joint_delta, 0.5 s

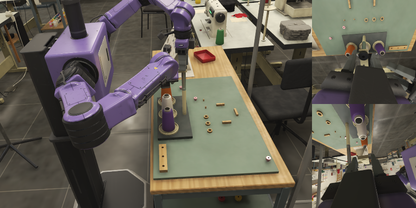R joints 120 74 66 135 113 55 -55, 369 -89 1070, 3 74 -67, -100 3 -2, 42. L joints 123 17 73 94 90 100 -157, 452 2 1088, 0 0 -100, -28 -96 0, 44. Torso joints 757. Base. Camera 343 -995 1589, -2 82 -57, 100 -3 -8

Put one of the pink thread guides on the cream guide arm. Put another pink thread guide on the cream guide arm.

R542376513313488739306498 L487507464410489518436497 B500500500
